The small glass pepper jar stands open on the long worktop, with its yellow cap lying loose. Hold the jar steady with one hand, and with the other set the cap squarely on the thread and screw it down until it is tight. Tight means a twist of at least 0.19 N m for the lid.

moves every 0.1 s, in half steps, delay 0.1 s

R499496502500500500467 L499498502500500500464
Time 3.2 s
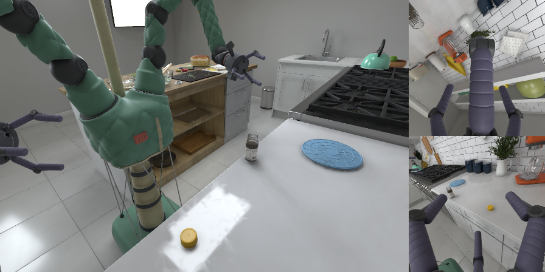C529 R425546328599510503507463407102e355465371 L545538432548518414588487546102e481452515

R509500501487498505500 L497504500505502496500
R526506498468496514500 L495514497512506489500
R549516496443490526500 L491526491522512479500
R569524492419482536500 L488540486531518470500
R583530490403472544500 L487548484537524465500
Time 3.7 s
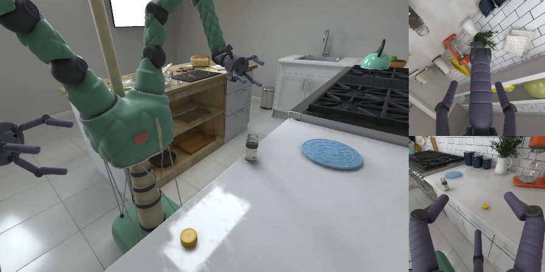C529 R430548327598520504514446417091e357463372 L544541431546522414588477541076e482453515

R589532489396464547500 L485552482539526462500
R590530487395456548500 L485552482539528462500
R589530489399448549500 L484554481538530460500
R587530488402440549500 L482554480538532460500
R587530488407434549500 L484554481536534459500
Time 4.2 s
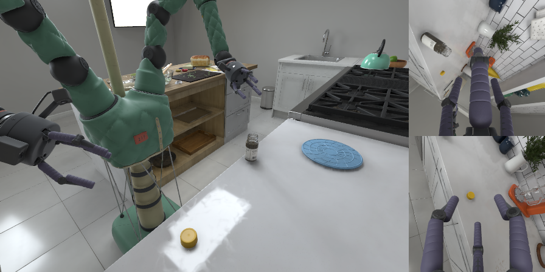C529 R450556325582557504557419488069e369459375 L541553426535535413582443510066e487457511

R588532486412426548500 L484554481535534461500
R588534486419422548500 L485554480535536461500
R586536485425416547500 L488552479532538461500
R584542485431410549500 L486554478532538461500
R581546486438404549500 L488552479531540463500
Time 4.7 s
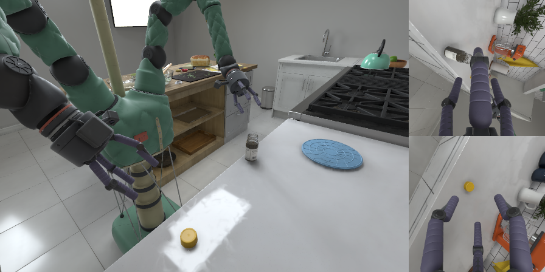C529 R468564322555583503563456563069e385461371 L538565421525548416561424475066e492461507

R577550488445400550500 L489552478529540462500
R570558488453398550500 L490552476528542464500
R564564489460394550500 L490552476525544464500
R551566490469400547500 L492548477524542466500
R539566493479408544500 L493542478521540471500
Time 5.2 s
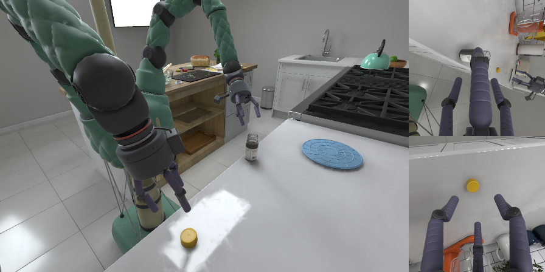C529 R483577319521598502508496600069e409474365 L536576416514559420528420446066e497466501

R525558496486424537500 L497532480517534475500
R514546498492440529500 L496524485513526482500
R506530499496460519500 L497516490508516486500
hold
R499504502 L497500498502504497500
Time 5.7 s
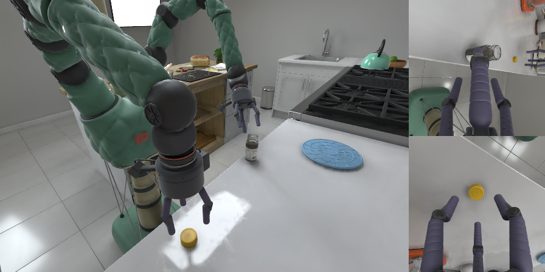C529 R487586318500600500468500595069e422485364 L536582413508564424507423436066e500469498

hold
hold
L499498502
hold
hold
hold
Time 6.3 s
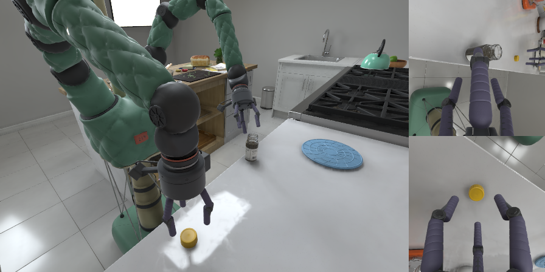C529 R487586319500600500467500594069e422485364 L536582413508565424507424436066e500469497

R496494502 L496494502
L496492502
R496494502
hold
R496496502
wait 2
R496522499 L498518474
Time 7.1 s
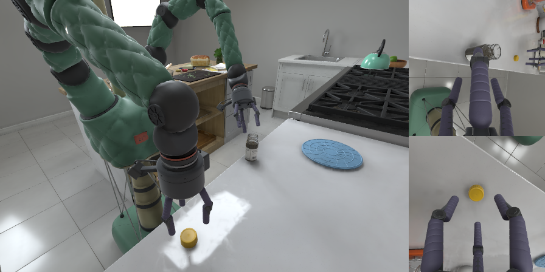C529 R486586319500600500467500594069e422485364 L536581413508565424507424436066e500469498

R496546499500498500500 L500538448
R496568499 L501556430
R497570498 L503558426
R496558499 L503546441498500499500
R497540500 L501534457
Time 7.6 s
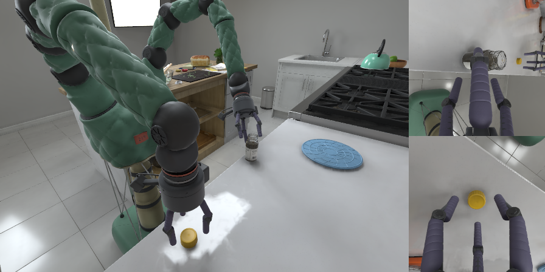C529 R486595318500600501466499594069e423490362 L537589404508565424507424436066e504476490

R498522503 L500518476
hold
hold
R498498503499500502460 L497498500500500500460
R498498503499500502460 L497498500500500500460
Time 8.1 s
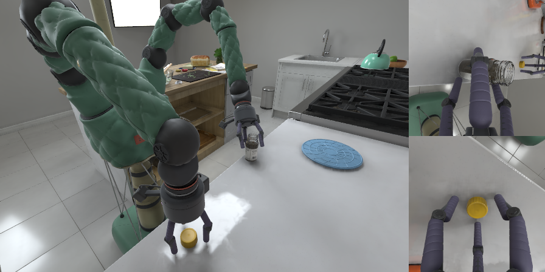C529 R486601318500600500466500594069e424493361 L537594398508564424506423436066e506481485

R499498502500500500460 L497498500500500500460
L499496502500500500460
R497496500500500500460 L499496502500500500460
R497496500500500500460 L499496502500500500490
R497496500500500500490 L497496500500500500490
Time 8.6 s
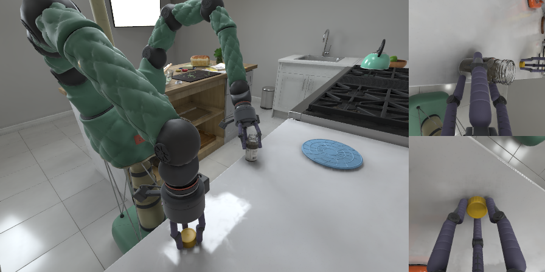C529 R486601318499600500466500594038e425493361 L537594398508564424506423436050e506481485

R499496502498500499490 L497496500500500500490
R499496502498500499490
hold
R498496503500500500500
hold
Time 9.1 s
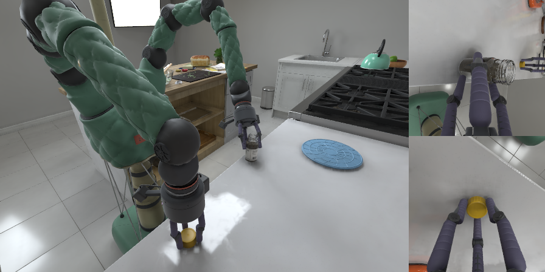C529 R486601319500600500466500594037e424493361 L537594398508564424507424436049e506481485

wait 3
R508480516500486500500
R520458531500470500500
R535430554500450500500
R545410571500434500500
R552398583500424500500
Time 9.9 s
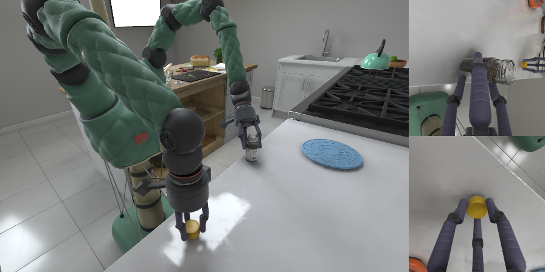C529 R490594324500600500450500586037e426487366 L537594398508565424507424436049e506481485

R555396585500420500500
R559400590502420501500
R561406594502420501500 L499496502
R565420602502420501500
R570434608500420500500
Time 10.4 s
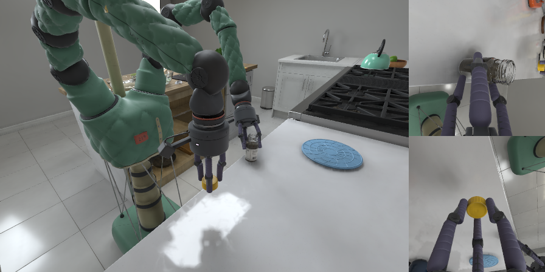C529 R502574342500600499411500546037e430476377 L537594398508564424507424436049e506481485

R575456616503418500500
R577472620503418500500
R578486621501418498500
R578492621500420500500
R580496622500420500500
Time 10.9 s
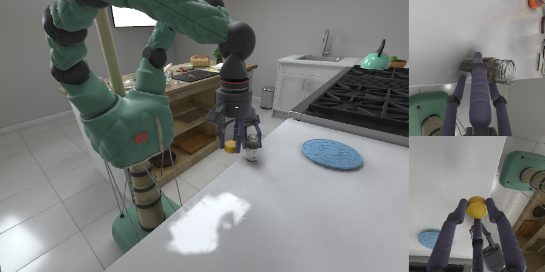C529 R516567363499600500400499496037e437475386 L537594398508564424507424436049e506481485

R577498620500422500500
R569502610501426498500
R560506596501436498500
R547512575501448498500
R536518557501458498500
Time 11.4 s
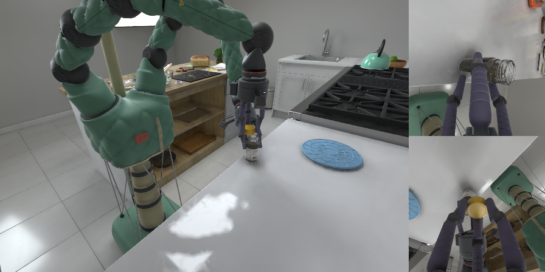C529 R533568388499600500419499442037e451481400 L537594398508564424507424436049e506481485

R522522538501468498500
R511522522501478498500
R503514510
R498506503500494500500
hold
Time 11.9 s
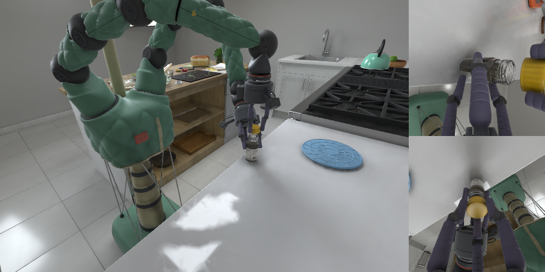C529 R538572394500600500431500428037e454484403 L537594398508564424507424436049e506481485

hold
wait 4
R497496498
hold
hold
hold
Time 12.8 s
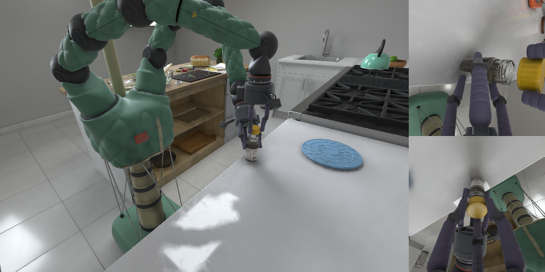C529 R537573394499600500432499427037e454485403 L537594398508564424507424436049e506481485

hold
R496500502
R496504502
R496508502
R496510502
R496512502
R497512500
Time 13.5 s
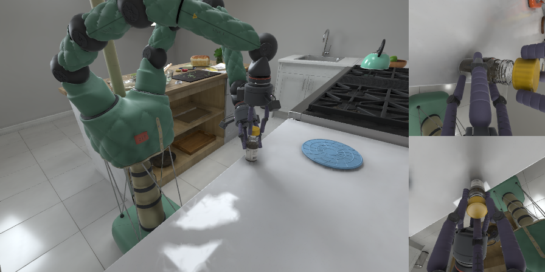C529 R537574395499600500432499427037e455485403 L537594398507564424507424436049e506481485

R497512500
R497512500
R496512499
R496512499
R496512499
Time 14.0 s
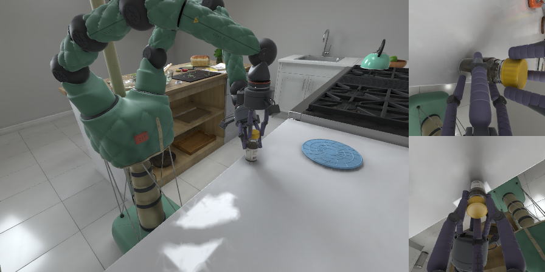C529 R538577395499600500432499427037e455487403 L537594398507564424507424436049e506481485

R497512500
R497510500
L497496500498500499500
R497496500 L497496500500500500500
hold
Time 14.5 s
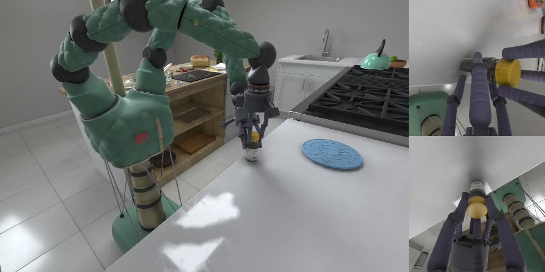C529 R538579395500600500432500427037e455488403 L537594398507564424507423436049e506481485

hold
hold
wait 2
R496498499500516500500
R495498497500536500500
R495500497500570500500
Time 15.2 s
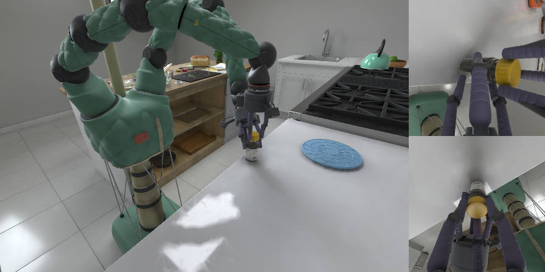C529 R538579395499600500430499428037e455488403 L537594398507565424507424436049e506481485

R495500497500602500500
R495500497498622499500
R497500498498634499500
R497500498500636500500
R497500498500638500500
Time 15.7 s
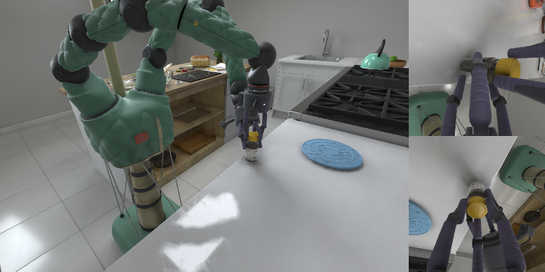C529 R538579394500600500401500487037e455488403 L537594398507565424507424436049e506481485

R497500498500638500500
R497500498498638499500
R497500498498638499500
R497500498498638499500
R497500498498638499500
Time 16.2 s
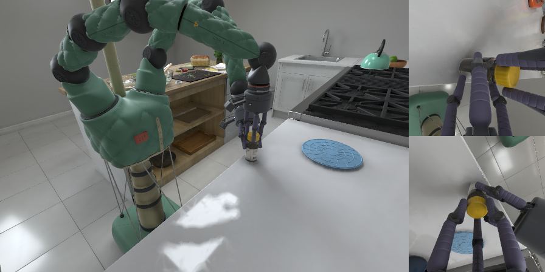C529 R538579394500600500441500581037e455488403 L537594398507565424507424436049e506481485

R497500498498640499500
R497500498498640499500
R497500498498638499500
R497500498498638499500
R497500498498638499500
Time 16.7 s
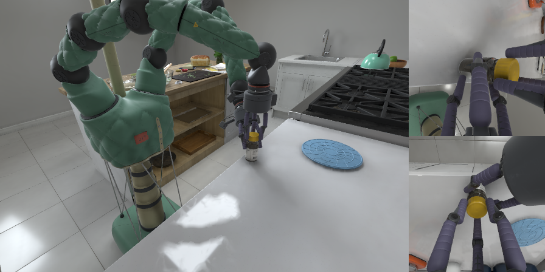C529 R538579394500600500533500594037e455489403 L537594398507564424507424436049e506481485

R497500498498638499500
R497500498498638499500
R497500498498638499500
R497500498498638499500
R497500498500632500500
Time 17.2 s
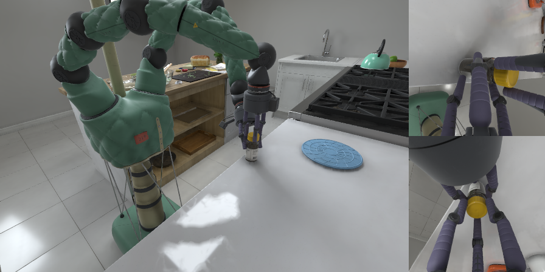C529 R538579394500600500597500526037e455489403 L537594398507564424507424436049e506481485

R497500498500624500500
R497500498500610500500
R497500498497594500500
R497500498497574500500
R497500498497558500500
